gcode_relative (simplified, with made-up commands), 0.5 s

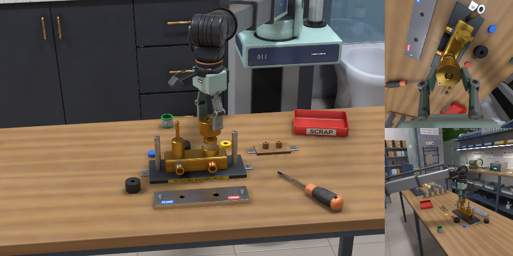R 831 -327 142, 0 0 -100, -88 -47 0, 53. Base. Camera 2130 -461 798, -89 6 -46, 8 100 -2

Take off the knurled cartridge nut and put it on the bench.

G91 G1 X19.5 Y28.4 Z45.6 A-0.1 B-0.1 C-21.2 S44.9
